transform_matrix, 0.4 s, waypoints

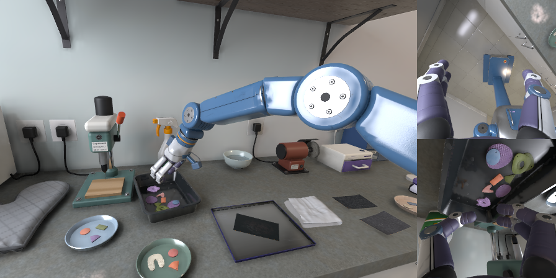R 801 -334 72, 48 9 -87, -11 99 4, 32, tips 0 -25 130, 12 24 130, -12 24 130. L 548 226 310, 0 0 -100, 0 -100 0, 126, tips 0 75 145, 12 -74 147, -12 -74 147. Camera 364 84 380, 53 -80 -29, -82 -56 5
right matrix: -0.868 -0.113 0.484 0.801 -0.079 0.993 0.090 -0.334 -0.491 0.039 -0.870 0.072; gripper: 0.032; thumb: 0.000 -0.025 0.130; index: 0.012 0.024 0.130; middle: -0.012 0.024 0.130
left matrix: 1.000 0.000 -0.004 0.548 0.000 -1.000 -0.001 0.226 -0.004 0.001 -1.000 0.310; gripper: 0.126; thumb: 0.000 0.075 0.145; index: 0.012 -0.074 0.147; middle: -0.012 -0.074 0.147

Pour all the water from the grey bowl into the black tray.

right matrix: -0.791 0.211 0.574 0.760 0.334 0.935 0.116 -0.419 -0.512 0.283 -0.811 0.099; middle: -0.012 0.023 0.131
left matrix: 1.000 0.000 -0.001 0.547 0.000 -1.000 0.000 0.225 -0.001 0.000 -1.000 0.310
